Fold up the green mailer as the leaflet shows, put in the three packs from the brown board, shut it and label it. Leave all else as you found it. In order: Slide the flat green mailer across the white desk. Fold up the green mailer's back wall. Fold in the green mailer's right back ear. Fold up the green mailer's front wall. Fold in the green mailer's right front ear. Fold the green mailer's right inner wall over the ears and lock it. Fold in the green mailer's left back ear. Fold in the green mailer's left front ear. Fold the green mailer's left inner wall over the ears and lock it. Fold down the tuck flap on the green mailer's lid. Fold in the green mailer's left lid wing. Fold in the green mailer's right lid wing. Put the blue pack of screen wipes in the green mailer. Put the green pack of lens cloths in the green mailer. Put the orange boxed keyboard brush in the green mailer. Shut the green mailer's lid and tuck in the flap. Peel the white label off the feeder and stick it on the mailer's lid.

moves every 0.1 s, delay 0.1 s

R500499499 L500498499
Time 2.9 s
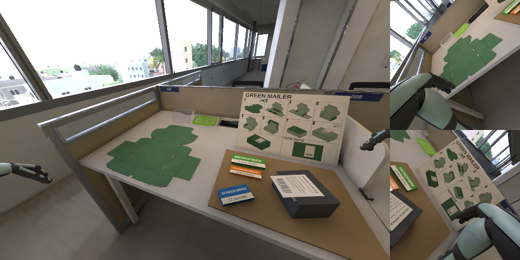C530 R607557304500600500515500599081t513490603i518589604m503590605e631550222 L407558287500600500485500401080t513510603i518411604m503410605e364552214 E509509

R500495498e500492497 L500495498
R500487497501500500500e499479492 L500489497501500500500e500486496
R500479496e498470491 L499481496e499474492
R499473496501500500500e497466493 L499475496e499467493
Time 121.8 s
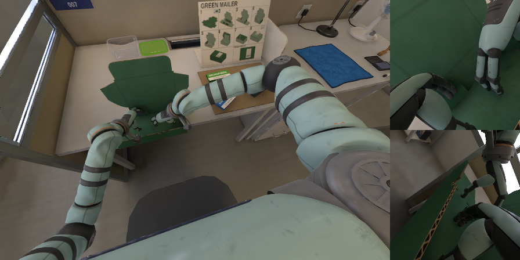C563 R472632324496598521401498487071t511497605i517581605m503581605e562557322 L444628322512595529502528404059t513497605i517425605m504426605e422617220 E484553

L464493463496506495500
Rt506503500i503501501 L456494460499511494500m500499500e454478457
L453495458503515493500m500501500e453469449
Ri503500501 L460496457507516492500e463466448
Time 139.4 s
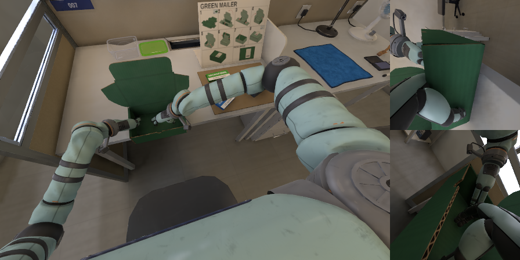C563 R472633325496598521401498487068t509499604i515580605m504580605e561558323 L436630324480573565404500471005t512470604i518452604m504452605e406610222 E484553

R501496501499501500500 L498497502t504478491i499513495m500508497
R501492501 L499495503
R501490500 Lm500509496
R505492506501500501500t501499500m500501500 L506497505t502483493i499510496m500507497
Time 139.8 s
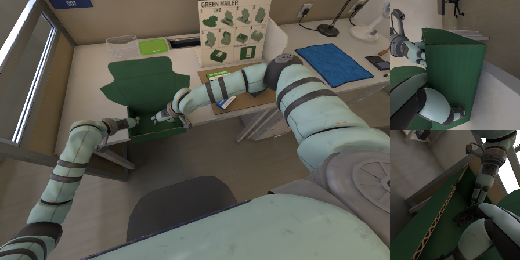C563 R473630324496598520401498488069t512499604i517580605m504580605e563555321 L436629324480572566404500471004t512469604i518452605m504452605e406609220 E484553

R511496515 L511497513501499500500t502485494i500509496m500506497
R514498523 L514498520500497500500
R514499526 L515499523500496500500t502484493
R514500527 L515499523500496500500t503481492i499510496m500507497
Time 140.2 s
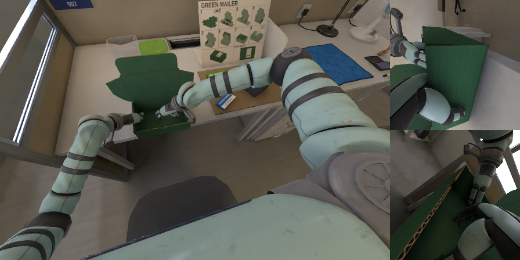C563 R477630332495598521401498488070t513498604i517580605m504581605e565552322 L440629331478572566405500468004t512469604i518453604m504452605e409610227 E484553

R514499526 L515499522501497500500t503479491i498512495m500508496e520502522
R512498521 L512499518501497501500t503478490m500509496
R510498515 L510498513
R506499508 L506498507500499500500
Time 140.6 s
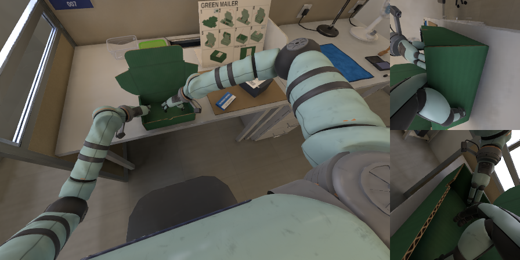C563 R482630343495598521401497488070t513498604i517580605m504581605e566547322 L446629340475572565407500464004t511469604i517453604m503452605e416611236 E484553

R502499502 Lt503483493i501509496m501507497
Lt503485494i501508497m501506497
hold
R500499498 L500499499
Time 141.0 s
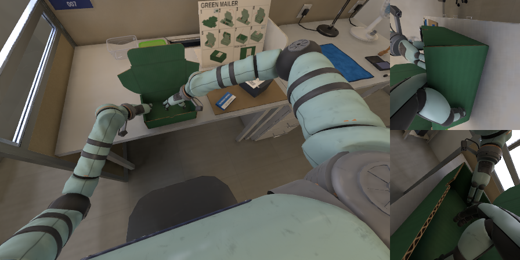C563 R483630344495598521401498488070t513498604i517580605m504581605e567548322 L447629341475572565407500464004t512469604i518453604m504452605e418611238 E484553

hold
hold
L500499498
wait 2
R499504498500499500500 L500498499t502487495i499507497m500505498
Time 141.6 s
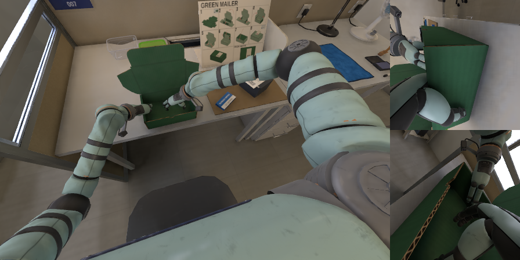C563 R483630344495598521401498488070t513498604i517580605m504581605e567548322 L447629341475572565407500464004t512469604i518453604m504452605e418611237 E484553

R499509497500498500500 Lt501494498i500503499m500502499
R499509497 Lt500501500i500499500m500499500
R500508497500499500500 Lt500501500m500499500
Ri501501500 Lt499501500i500498500m500498500
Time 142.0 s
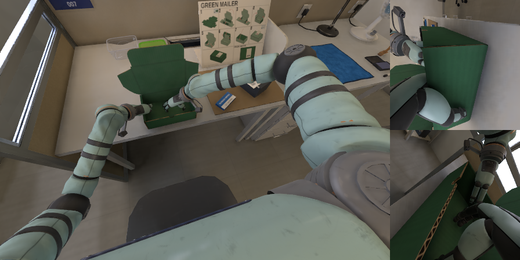C563 R482632344495598520401498487070t512497604i517580605m504581605e566550322 L446629341475572564407500464006t513471604i518452605m504451605e417611238 E484553

R501507499 L500497500t500502500i500498500m500498500
Rt502502501 L500487500499501500500t500504500i500495500m500495500
L499474499497502499500t500511500i500489500m500490500
Rt502503501i502502501 L499466498495503497500t500515500i500484500m500485500
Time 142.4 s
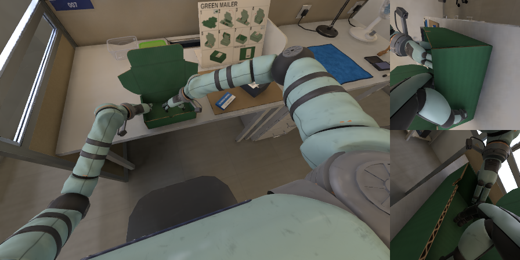C563 R482633344495598520401498486071t511496604i517580605m504581605e566551323 L446626342475572565407500464012t512473604i518449605m504448605e416610239 E484553

Rt503503501 L498464498494502494500t500518500i500482500m499484500
Rt503504501 L497471499493497485500t501514500m499487500e494493510
Ri503503500 L496480500492491477500i499493500
L495487500492488473500m500496500
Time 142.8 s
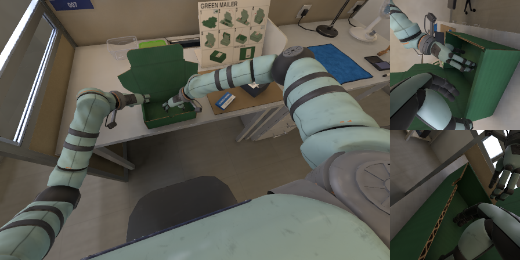C563 R482632344495598520401497486071t512497605i517579606m504581605e566551323 L445612341488581557408512462050t512492604i518429605m504429605e412605244 E484553

Rt503504500i503503499 L494489500492487473500
L494491499492487473500
Rt503504500 L495491499492487473500i500499500
L495491499492487473500e510507493
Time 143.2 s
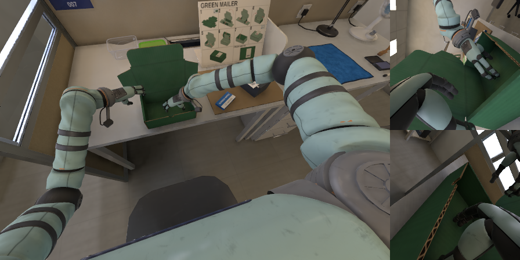C563 R482632344495598520401498486071t512497604i518580606m504581605e566551323 L444608340510588547425538445054t513494604i517428605m504427605e413607242 E484553

Rt503505501i502503499 L495491499492488473500e511508493
L495492499493487473500e510508493
L495493499494488477500e509507493
L497495500496494488500e506504497
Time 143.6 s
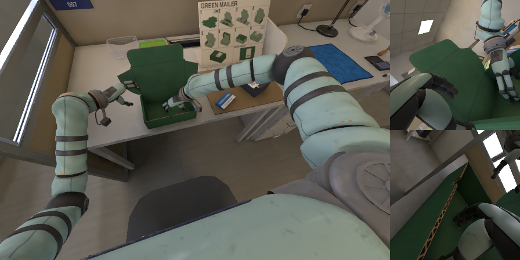C563 R482632345495598521401498486071t512497604i518581605m504581605e566551323 L443604339540582542462556426055t513495604i517427605m504427605e418611238 E484553

Rt504506502 L499498500499499497500e502501500
hold
Ri502502500
R500499500500500500500 L500499500500500500500
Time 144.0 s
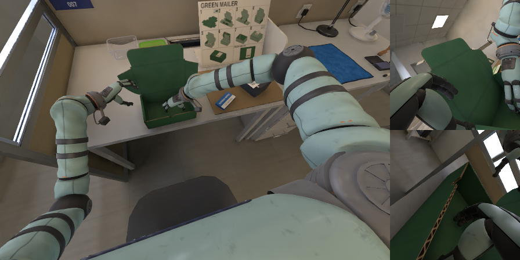C563 R482632345496598521401498486072t512497605i518581605m504581605e566551323 L442603339544580541468557424055t513495604i517427605m504427605e418611238 E484553

Rt504507501i502501500
Rt503505500i500499500
Rt501505500i499498501
Ri498498501
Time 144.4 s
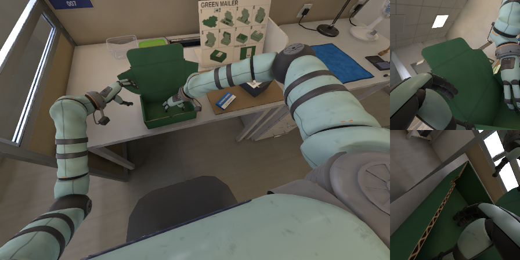C563 R482632344496598521401499486070t515499605i520582605m504581605e566550322 L442603339544580541468557424055t513495604i517427605m504427605e418611237 E484553

R501503497500500502500t500504500 L501499499500500499500
R501507496 L501499499499499498500
R502509495500500502500 L500497499497496492500
L498495500494491482500
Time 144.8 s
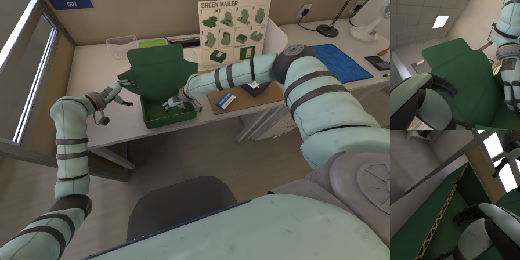C563 R482632344495598521401498486069t513499604i517580606m504581605e566551323 L443603339545579541470557424055t513495604i517427605m504427605e418611238 E484553

R502509498t503504501 L496494500493488475500
Rt504503501i501500500 L496493499492487473500
Rt505503501i501500499 L496489498496488473500e509507488
Ri502500499 L495483497503488474500e505507484
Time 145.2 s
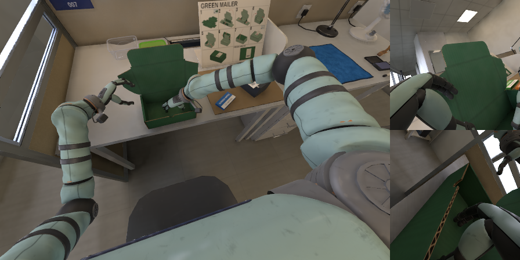C563 R482632344495598521401498486069t510499604i517581606m504581605e566551323 L442600338565562544506553415055t513495604i517427605m504427605e424615234 E484553

Rt506503501 L495476497512489479500e500505482
L497470497522492487500e502504486
Rt506503501 L498469498525494493500e507504493
Rt506503501 L498475499522495496500e509503498
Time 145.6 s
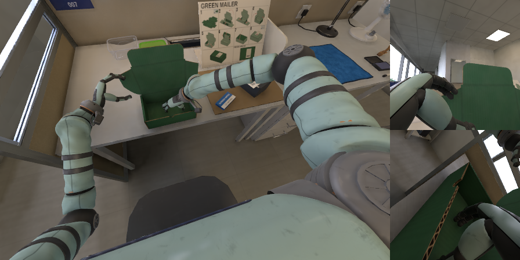C563 R482632344495598521401498487070t511498604i517581605m504581605e566551323 L440588338571531563532565431055t513495604i517427605m504427605e425617228 E484553

Rt507503501i502500501 L499483500515496498500e507502501
L500492500507498499500
Rt507503501
hold
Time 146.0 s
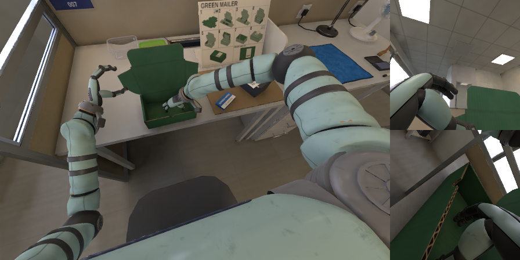C563 R482632344495598521401498486070t511499604i518581605m504581605e566551323 L439582337569517571537575445055t513495604i517427605m504427605e427617227 E484553

Rt508503501
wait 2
L501499501
Rt508502500 L501499502
Rt509502500
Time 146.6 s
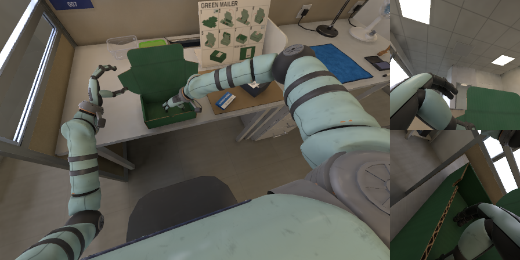C563 R482632344495598521401498486070t512499605i518581605m504581605e566551323 L439582338569517571537575446055t513495604i517427605m504427605e427617228 E484553

hold
L501499500
L501498502500500501500
L500496510502503502500e491495512
Rt510502501 L498494520503506503500e486489524
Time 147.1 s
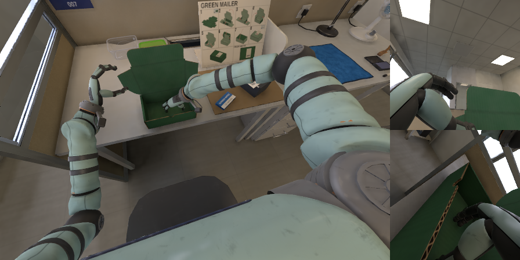C563 R482632344495598521401498486070t512498604i518581605m504581605e566551323 L439581338569518571537575446055t513495604i517427605m504427605e427617228 E484553

L496492530504507504500e490485535
L498490534505507504500e496483540
Ri501500500 L509492527504505504500e498486531
L521496519504503504500e502491520
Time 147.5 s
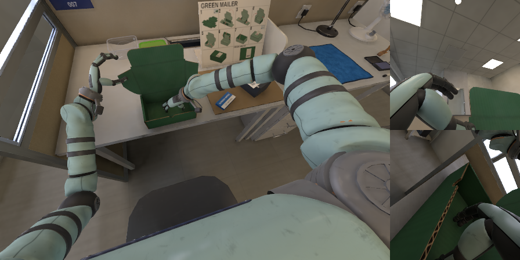C563 R482632344495598522401498486070t512498605i518580606m504581605e566551323 L438578349575517564527581447055t513495604i517427605m504427605e423611242 E484553

L528499513505501505500e506495514
Rt510502500 L530500509507501506500e512497512
L521500504513502511500
L510500501520503517500
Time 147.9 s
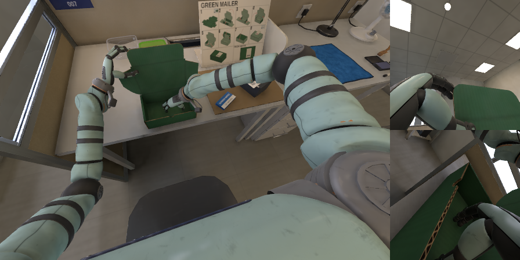C563 R482632344495598522401498486070t512498605i518580605m504581605e566551323 L449578356576517563519587454055t513495604i517427605m504427605e426608249 E484553

L504500499523503520500
L503500499523503521500
Rt511502501 L503500498523502521500t497500500i501501501
L503501496523501522500t493500500
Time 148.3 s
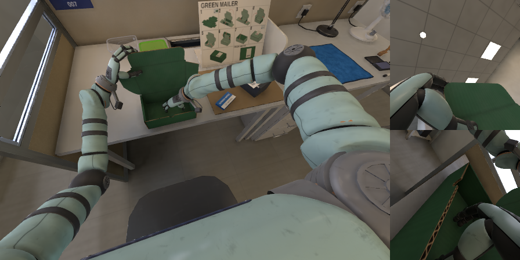C563 R482632344495598522401498486070t512498604i518581605m504581605e566551323 L452578356574517565491598484056t518495604i517426605m504427605e429605256 E484553

L503501495523501523500i502503501
Rt511502500 L503502495523501523500t489500500i502505501
L504504494522500523500t487501500
L504506492521499523500t486501500
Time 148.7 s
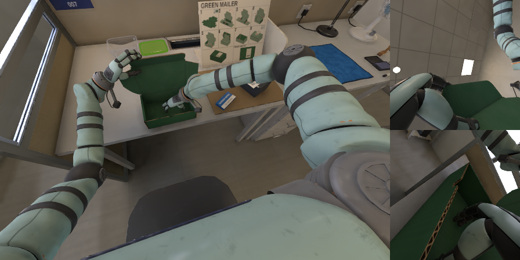C563 R482632344495598522401498486070t512498605i518580605m504581605e566551323 L453578353569517570460590517055t519493605i517425605m504427605e427602260 E484553

Rt512502500 L505513490519497521500t487502499i502504500
L505520489514496518500t490503499
L504526492505495508500t494505499i503503500
L503530497497494497500t498505499
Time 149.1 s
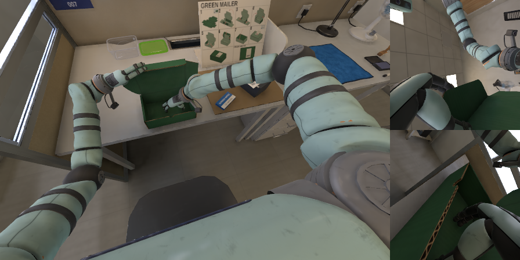C563 R482632344495598522401498486070t512498604i518581605m504581605e566551323 L454583349561517578435567536051t507491604i517427605m504427605e426604257 E484553

L503531503490493488500t501505500
L503529507486493482500t503504500
L502523507486495482500t504503500i501503500
L501516506488496485500t505501500i500502500m500501500
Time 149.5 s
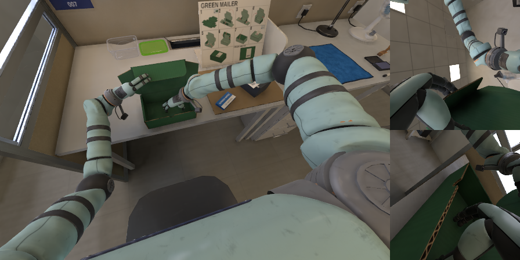C563 R482632344495598522401498486070t512498604i518581605m504581605e566551323 L455597350556516581447582520058t507496604i519427606m503425605e435609251 E484553

Rt513502501 L500509504493497492500t505492501i498504500m500505500
L500504502497499498500
hold
Rt513501500 Lt501503500i500498500m500503500
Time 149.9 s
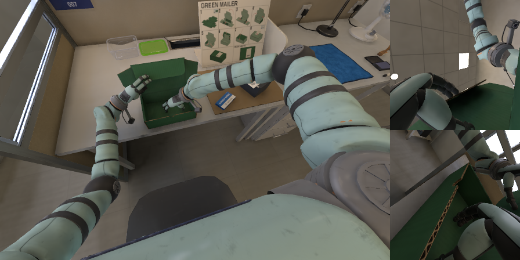C563 R482632344495597522401498486070t512498605i518581605m504581605e566551323 L455600351556517581455588513051t512491605i518429606m503424606e437610251 E484553

L498500499497499500500t500501500i500499500m500500499
L490498492491498498500t500497500e488506486
L480494484484498496500t500497500i500499500m500500499e477510475
L470492476477497495500
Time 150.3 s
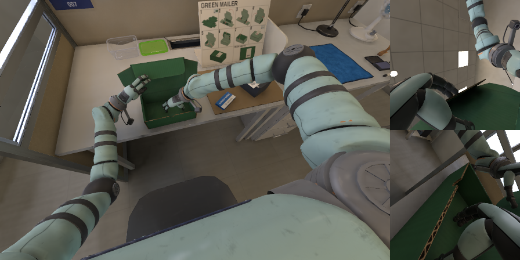C563 R482632344495598522401498486070t513498605i518581605m504581605e565551323 L452599349555523581456590504053t513490605i518427606m503422605e432612245 E484553

Ri500500499 L465491472472496493500t500497500m500501501
L467492478471495489500m500501501
L471494488473494485500
L475497498475493482500t500501500
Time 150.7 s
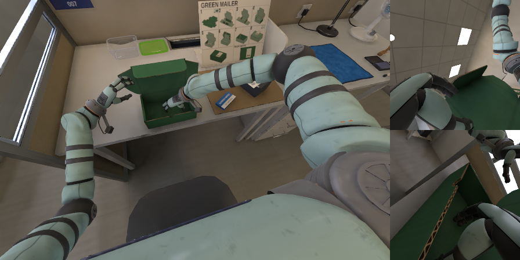C563 R482632344495598522401498486070t512498605i518580605m504581605e566551323 L440597339554544572466589470050t513488605i518427606m503422605e420613233 E484553

Rt513502500i500500501 L479500504477493481500t500492499i500506500m500504500
L480501507478493480500t500499500i500501500m500502500
L480501508478492480500t500499500i500504500m500507500
Rt513501499 L480501509477492480500i500505500m500511500
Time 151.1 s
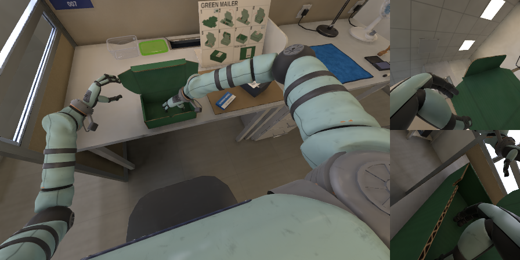C563 R482632344495598522401498485070t513498605i518581605m504581605e566551323 L430597339561551560496578437044t513484605i518430606m503424606e408609230 E484553

L481501510477492481500i500505500m500511500
L486503515477491482500i500505500m500505500
Rt513502500 L491505521475490484500t500494499i500504499m500502499
L495507527474490486500t501481496i499512498m500505498e490479527
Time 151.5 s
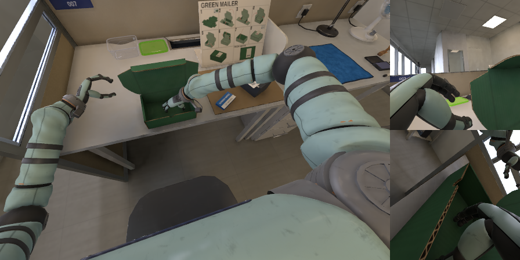C563 R482632344495598521401498485070t512498604i518581605m504581605e566551323 L422598344570551550524549416038t513485605i518434606m503434606e397601231 E484553

L497508531475489487500t500501500i500501500m500502500
L499507528478490489500
L500505521482493492500
L501502512490496495500
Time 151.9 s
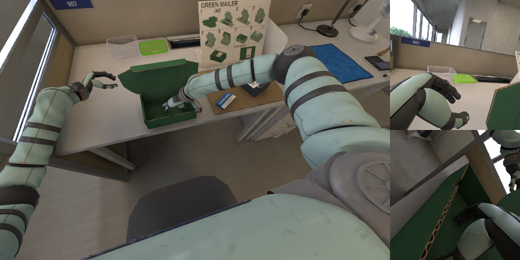C563 R482632344495598521401498485070t512498604i518581605m504581605e566551323 L420602357575553541545506411032t513482605i518438605m503437605e395591246 E484553

Rt514502500
L501499500
L501499500500500501500
L503499500
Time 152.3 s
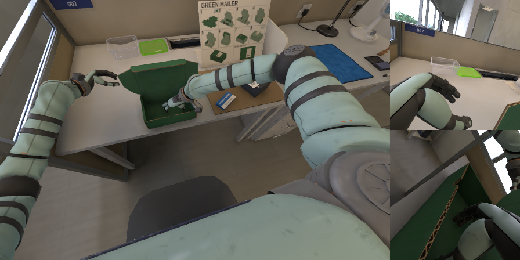C563 R482632344495598522401498485070t512498604i518581605m504581605e566551323 L420603358575553540547500412035t513485605i518437605m503436605e396591247 E484553

Rt514502501 L513500502
L523500503
L524500500500501500500
R503509498i501501500 L520500494
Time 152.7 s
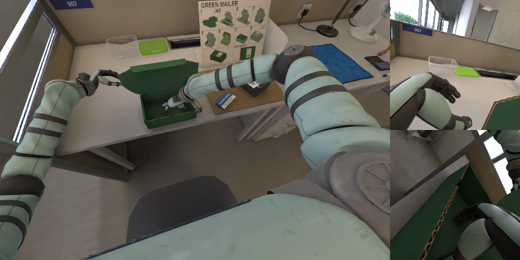C563 R482632344495598521401498485070t512498604i518580605m504581605e566551323 L425603359575553540547500412035t513485605i518437605m503436605e397592248 E484553

L514501484500502500500
L511502476499503500500
Ri500501500 L513503474
L518503478500502500500
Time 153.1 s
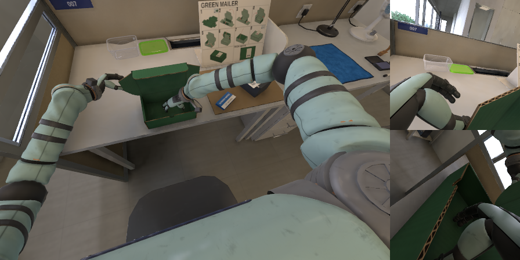C563 R482632344495598521401498485070t513498605i518580606m504581605e566551323 L432604352576553537544500410034t513483605i518437605m503436605e397596241 E484553

L521498491500504500500
L523492504500506500500t500504500
L525489512500506500500t501505500
L525490516500504500500t503505500
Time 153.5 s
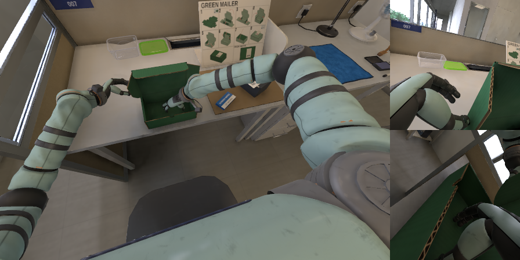C563 R482632344495598521401498485070t513497605i518580606m504581605e567551323 L439603349578553534540500408032t510482604i518437605m503436605e398597242 E484553

L525491516t504504500
Rt513503499i500502499 L524492516500498499500t505502500
L519494517500494500500t505501500
L512496517500492500500
